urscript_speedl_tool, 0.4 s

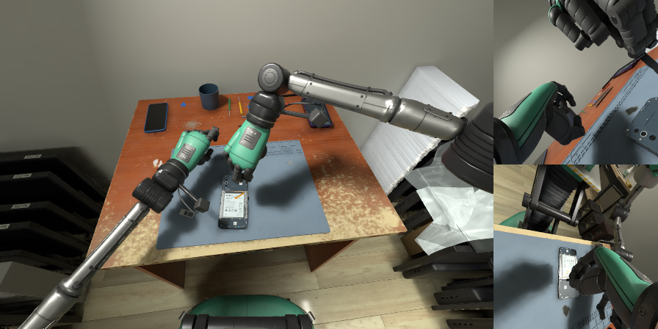R 5 412 281, -5 99 10, -51 6 -86, 0, tips 13 38 124, 21 48 122, 4 54 123, -9 33 67, -19 34 62. L -95 434 401, 26 63 73, -38 76 -52, 10, tips 17 -29 107, 18 -65 108, 6 -43 74, -10 -40 66, -21 -40 60. Base. Head 0 44. Camera 1259, 0 80 60, 100 0 0

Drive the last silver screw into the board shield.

speedl(in_tool([0.000, 0.000, 0.000, 0.00, 0.00, 0.00]), a=5) # right
rq_move(254) # right
set_thumb([0.000, 0.000, 0.000]) # right
set_index([0.000, 0.000, 0.000]) # right
set_middle([0.000, 0.000, 0.000]) # right
set_ring([0.000, 0.000, 0.000]) # right
set_little([0.000, 0.000, 0.000]) # right
speedl(in_tool([0.000, 0.000, 0.000, 0.00, 0.00, 0.00]), a=5) # left
rq_move(228) # left
set_thumb([0.000, 0.000, 0.000]) # left
set_index([0.000, 0.000, 0.000]) # left
set_middle([0.000, 0.000, 0.000]) # left
set_ring([0.000, 0.000, 0.000]) # left
set_little([0.000, 0.000, 0.000]) # left
set_base([0.000, 0.000, 0.000])
set_head([0.00, 0.00])
